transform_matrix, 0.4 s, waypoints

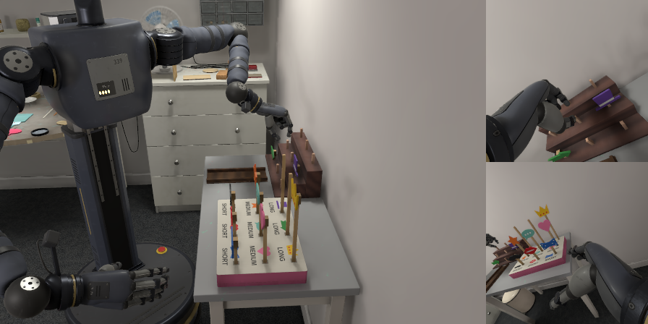R 545 -211 126, -39 80 -46, 88 47 8, 96, tips 15 -12 123, 21 106 124, 4 106 125, -13 107 122, -28 104 102. L 371 471 179, 21 23 -95, -63 -71 -31, 12, tips 15 -28 124, 15 -66 125, 7 -44 74, -10 -40 66, -22 -39 60. Base. Camera 1164 -497 719, -64 62 -46, 70 71 -1
right matrix: -0.283 0.877 -0.389 0.545 0.371 0.474 0.798 -0.211 0.884 0.081 -0.460 0.126; gripper: 0.096; thumb: 0.015 -0.012 0.123; index: 0.021 0.106 0.124; middle: 0.004 0.106 0.125; ring: -0.013 0.107 0.122; little: -0.028 0.104 0.102
left matrix: 0.744 -0.635 0.210 0.371 -0.669 -0.709 0.226 0.471 0.005 -0.308 -0.951 0.179; gripper: 0.012; thumb: 0.015 -0.028 0.124; index: 0.015 -0.066 0.125; middle: 0.007 -0.044 0.074; ring: -0.010 -0.040 0.066; little: -0.022 -0.039 0.060
base: 0.000 0.000 0.000

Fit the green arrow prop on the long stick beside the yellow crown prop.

right matrix: -0.283 0.877 -0.389 0.545 0.372 0.474 0.798 -0.212 0.884 0.081 -0.460 0.125
left matrix: 0.747 -0.625 0.226 0.260 -0.665 -0.705 0.249 0.553 0.003 -0.336 -0.942 0.092; gripper: 0.011; index: 0.015 -0.065 0.125; middle: 0.007 -0.043 0.074; little: -0.021 -0.039 0.060
